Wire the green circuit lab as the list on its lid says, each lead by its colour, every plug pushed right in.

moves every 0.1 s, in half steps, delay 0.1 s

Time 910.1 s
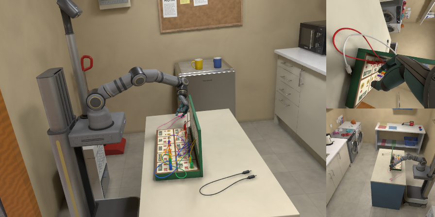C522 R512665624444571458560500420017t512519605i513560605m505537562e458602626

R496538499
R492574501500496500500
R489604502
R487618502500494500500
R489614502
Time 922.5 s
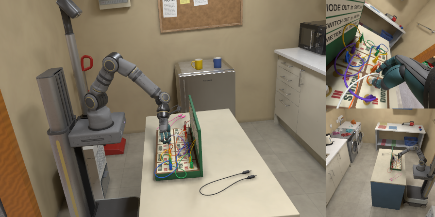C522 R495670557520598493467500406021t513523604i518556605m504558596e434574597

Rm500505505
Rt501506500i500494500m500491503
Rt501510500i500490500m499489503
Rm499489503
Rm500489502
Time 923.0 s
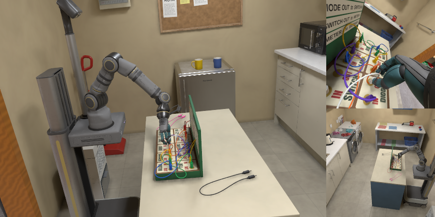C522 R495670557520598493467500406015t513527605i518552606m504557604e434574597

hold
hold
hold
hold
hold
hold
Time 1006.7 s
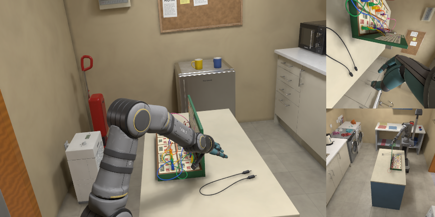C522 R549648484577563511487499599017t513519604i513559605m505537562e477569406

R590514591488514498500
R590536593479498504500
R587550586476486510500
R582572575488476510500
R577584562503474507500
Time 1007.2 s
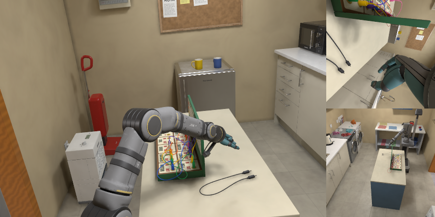C522 R563649498578562502494504600017t513519604i513559605m505537562e485583420

R564578543514480502500
R548560527516488501500
R530536513512494500500
R515522507
R508510503504498499500
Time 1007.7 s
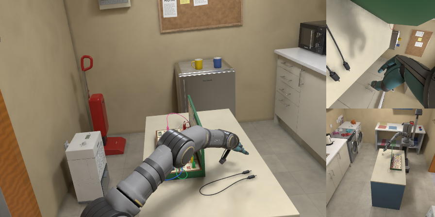C522 R576664509575565513481502598017t513519604i513559605m505537562e504603419

hold
hold
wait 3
R498500502
hold
hold
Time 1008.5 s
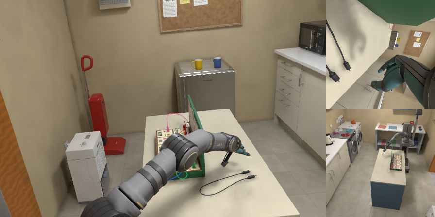C522 R577665510575564515480500598017t513519604i513559605m505537562e505605419

hold
R498516500500498502500
R500536498499494504500
R500572498496488510500
R505600495496482513500
R505616495496482513500
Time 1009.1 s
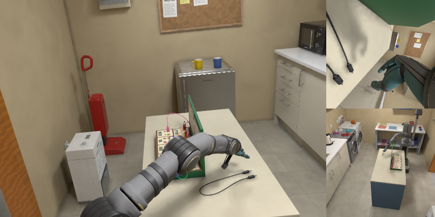C522 R577670510574566517478500597017t513519604i513559605m505537562e507608418

R505612493498486510500
R505586495
R501556496
R500530498
hold
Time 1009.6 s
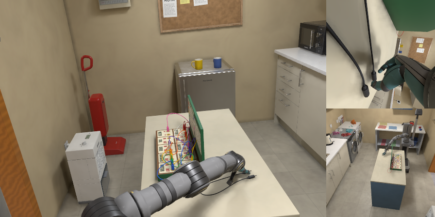C522 R577689509568570521469500595017t513519604i513559605m505537562e512626416

hold
R500502500500500502500
hold
hold
hold
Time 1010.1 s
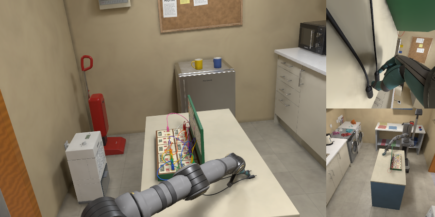C522 R577690509567571522469500595017t512519604i513560605m505537562e512628416

hold
Rt501504500i500496500
R500500500
Ri500495500
Rt501504500i501495500
Rt500504500i500495500
R498502502i500495500
Rt500504500i500494500
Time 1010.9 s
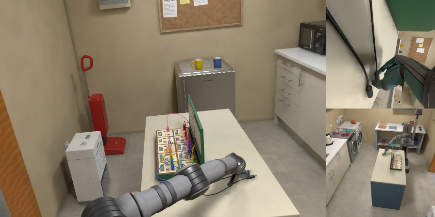C522 R577690509567571522469500595010t512524604i513555606m505537562e512628416

Rt501504500i501493500
Rt500504500i501493499
Rt500504500i501491499
Rt500501500
Rt501505498i502490497
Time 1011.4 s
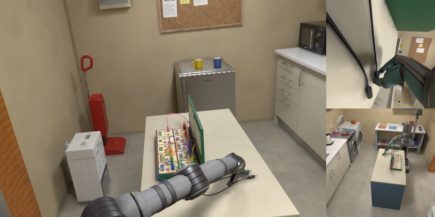C522 R577690509567571522469500595004t513528605i513551606m505537562e512628416

Rt502511496i503485494m500500497
Rt502517494i503482492
hold
Ri503483493m500500497
R500500500
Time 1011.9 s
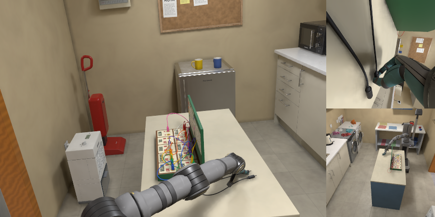C522 R577690509567571522469500595002t513529604i513548606m505537559e512628416

R500486498500498498500m500500497
R498464500
R490424498501494494500t502514495i503485494m500500497
R476390496503494492500t501509497i502490497
R459364491504494489500t501508498i501492498m500500498
R444352486506496489500i500492497m500501498
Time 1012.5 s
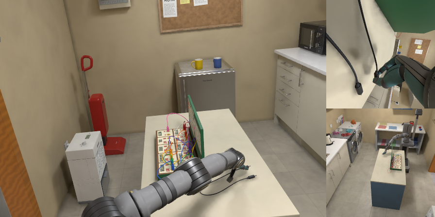C522 R576681509568569524467500594002t513528604i514548606m505537555e513619413

R434350485507500485500
R430350484509506485500t501510497i501489496
R427350485513512484500t501512496i502488496
R427348485517518483500t501513495i502487495
R427348485523524484500t502515495i503485495e366384499
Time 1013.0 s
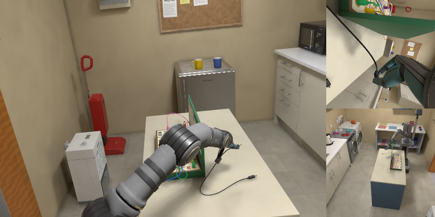C522 R564653507575561527468498595003t513528604i513548606m505538553e504590408

R429346486529528485500t502516494i503484493
R433348487535532488500i503483493
R435352487539534488500
R437354487542534491500
R435356487546534494500
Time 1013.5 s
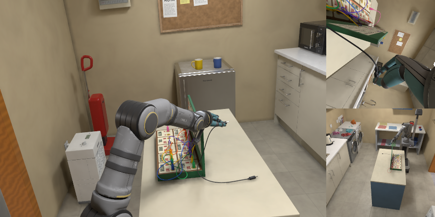C522 R551623505585548523483483597002t513528604i513548606m505538553e479571408

R434356485551534497500
R427358485555534499500
R415362485559528502500
R400372489559522502500
R380390490556514506500
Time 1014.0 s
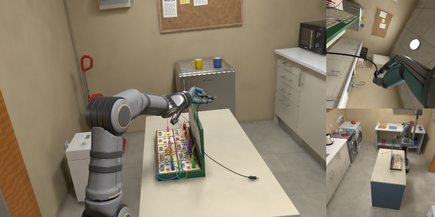C522 R537595502590538519503451587002t513528604i513548606m505538553e465565401

R365410493554506507500
R351430495549498512500
R344442496546490516500
R341450495543480522500
R341454495540474525500
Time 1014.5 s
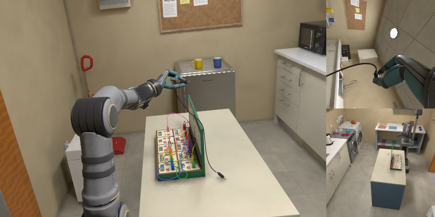C522 R511577501589536528510424564002t513528604i513548606m505538553e459562393

R341456495540466529500t502514495i502486495m500500499
R340458497539460535500t502509497i501491497
R343456495536454539500t502508498i501493498
R343456495535450545500
R344456496532446550500m500500501
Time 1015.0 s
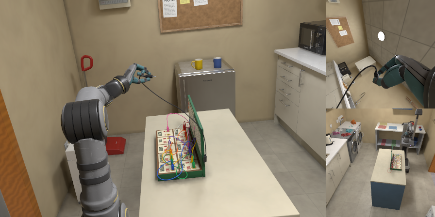C522 R480569501572540557514412545003t513528604i513549606m505538553e457561384

R344456496529444554500
R346458496527440557500
R348458496524440559500
R348460498522438559500t501510497i502490497
R346458500520440558500t501512496i502488496
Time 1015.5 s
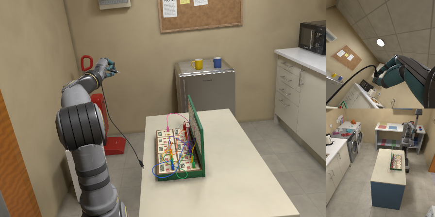C522 R448561501530544585531412535003t514528604i513549606m505538553e457560378

R346458500519442556500t501513495i502487495m500500499
R345460502517444554500t501515495i502485495
R345460502516446549500t502516494i503484493
R347462504515450543500t502517494i503483493
R349462503516454537500
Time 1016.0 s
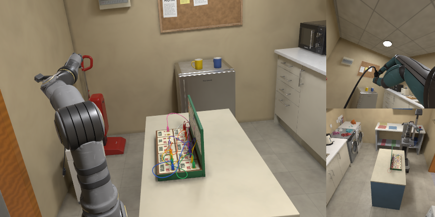C522 R417553502480534592549422539002t513529604i513548606m505538553e455561381

R358464502517460529500t502516494
R382472502516468523500
R415478502512478514500
R451488502509488510500
Rt502514495i502486495
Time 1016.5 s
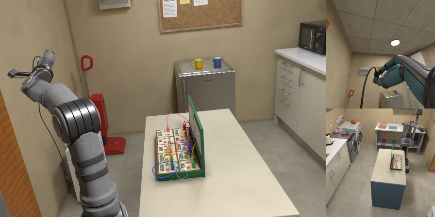C522 R389546502452518586553428545002t513528604i513548606m505538553e450562391

Rt501509497i501491497
R500498500500498500500t501508498i501493498
hold
Rm500500501
hold
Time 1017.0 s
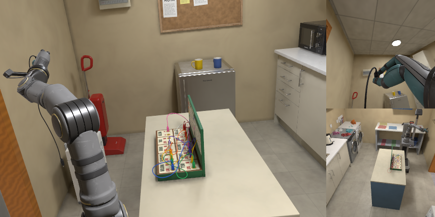C522 R386545502449516585553428545003t513528604i513549606m505538553e449563392

hold
hold
hold
hold
hold
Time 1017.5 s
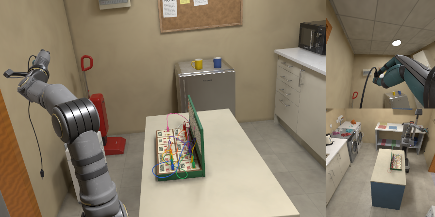C522 R386545502449516585552428545003t513528604i513549606m505538553e449562392

hold
hold
B500502496
B500505490
B500510482
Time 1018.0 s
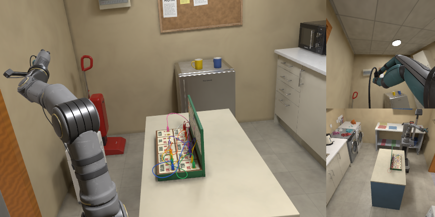C522 R386545502449516585552428545003t513528604i513549606m505538553e449562392

B500514475
B501517468
B501520461
B501524454
R502500502 B501528448
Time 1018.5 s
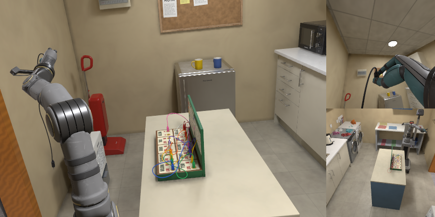C522 R393545509458516589557428540003t513528604i513549606m505538553e445562393

B502531443
B502533437
B503536431
B503538427
B503541423
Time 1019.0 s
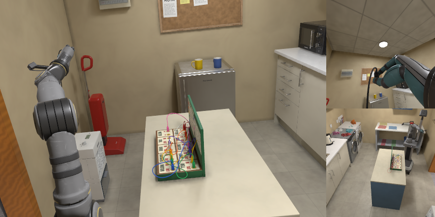C522 R409545521477516596564428527003t513528604i513549606m505538553e436563397

B503542419
B503544416
B504545414
B504547412
B504547411
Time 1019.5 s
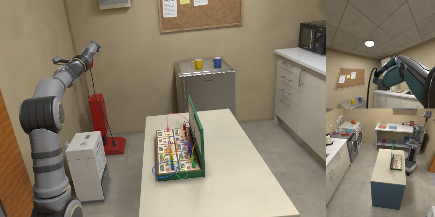C522 R434545531506516599569428508003t513528604i513549606m505538553e424562405

B504547410
B504547410
B504547410
B504547412
B504546414
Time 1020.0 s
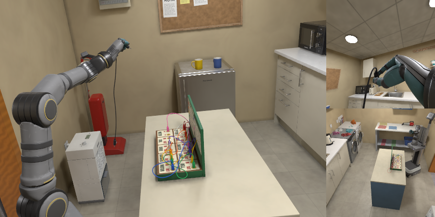C522 R464545534537516592568428486003t513528604i513549606m505538553e415562417

B504544416
B504542418
B503541422
B503539426
B502536431
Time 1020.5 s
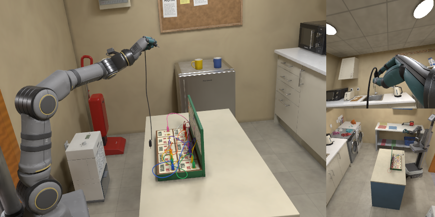C522 R492545528562516577560428467003t513528604i513549606m505538553e411562430

B502534436
B502531441
B502528447
B501524453
B501521460
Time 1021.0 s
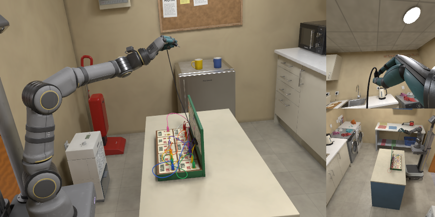C522 R511545518577516561552428454003t513528604i513549606m505538553e410562441

B501518467
B500514474
B500510481
B500506488
hold
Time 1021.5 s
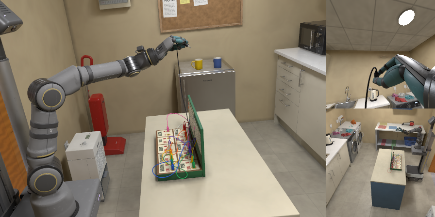C522 R519545512583516553546428449003t513528604i513549606m505538553e411562446

B500505499
B501512500
B501522500
B502531500
B502540500
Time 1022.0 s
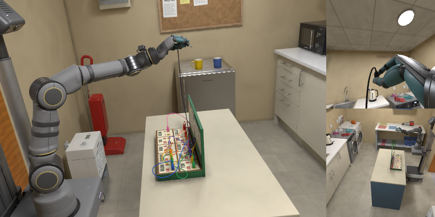C522 R520545515584516552546428448003t513528604i513549606m505538553e411562451

B502547500
B503554500
B503560500
B504565500
B504569499
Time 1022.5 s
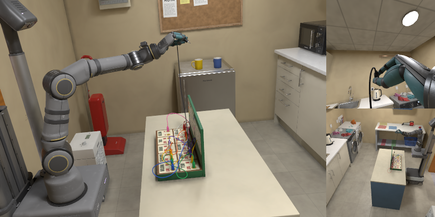C522 R521545539584516552546428448003t513528604i513549606m505538553e412562476

B504572499
B503574500
B504575500
B504575500
B504574499
